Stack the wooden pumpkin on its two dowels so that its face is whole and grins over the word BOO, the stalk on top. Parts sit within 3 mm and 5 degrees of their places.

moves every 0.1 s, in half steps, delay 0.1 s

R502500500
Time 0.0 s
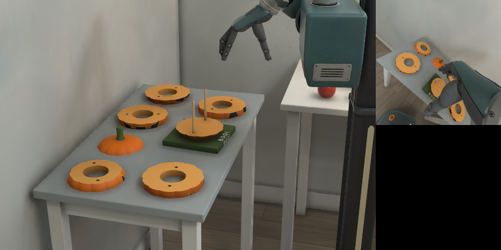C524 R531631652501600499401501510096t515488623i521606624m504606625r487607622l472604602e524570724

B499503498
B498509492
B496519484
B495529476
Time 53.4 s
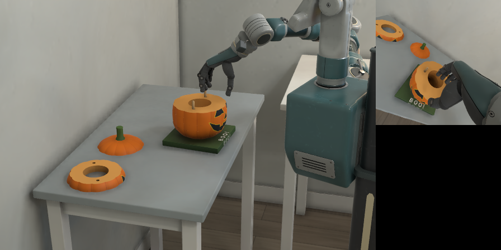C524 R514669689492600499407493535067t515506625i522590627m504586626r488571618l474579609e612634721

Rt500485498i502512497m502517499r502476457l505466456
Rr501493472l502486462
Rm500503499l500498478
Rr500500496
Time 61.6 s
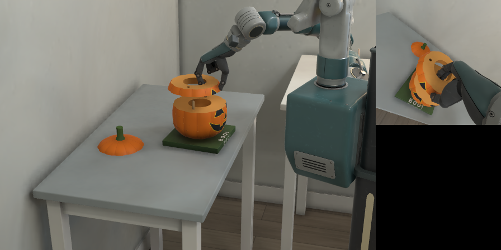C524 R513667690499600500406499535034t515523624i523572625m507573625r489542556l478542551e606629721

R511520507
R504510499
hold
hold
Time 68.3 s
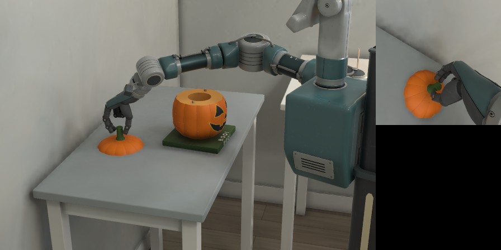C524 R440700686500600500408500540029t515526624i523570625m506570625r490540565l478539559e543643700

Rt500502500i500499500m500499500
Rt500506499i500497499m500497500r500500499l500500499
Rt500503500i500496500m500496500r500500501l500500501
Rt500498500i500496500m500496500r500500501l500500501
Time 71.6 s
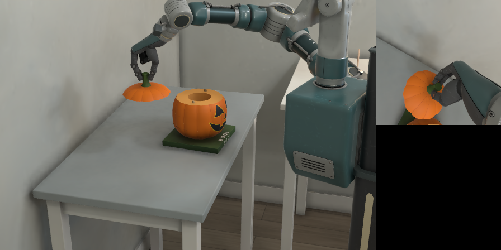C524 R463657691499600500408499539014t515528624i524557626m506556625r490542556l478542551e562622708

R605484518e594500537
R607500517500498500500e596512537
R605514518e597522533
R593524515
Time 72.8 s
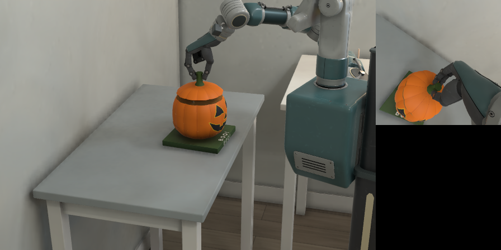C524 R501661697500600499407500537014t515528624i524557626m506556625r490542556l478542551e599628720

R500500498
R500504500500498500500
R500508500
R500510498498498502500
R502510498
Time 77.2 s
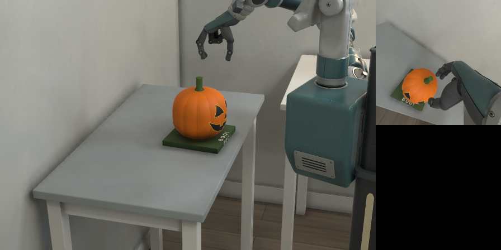C524 R514644693499600499407499536059t515510624i524584626m507584626r490540566l479539559e607623719

hold
hold
hold
hold
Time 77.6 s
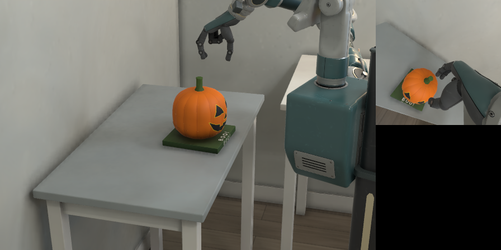C524 R514644693499600499407499536059t515510624i524584626m507584626r490540566l479539559e607623719

done
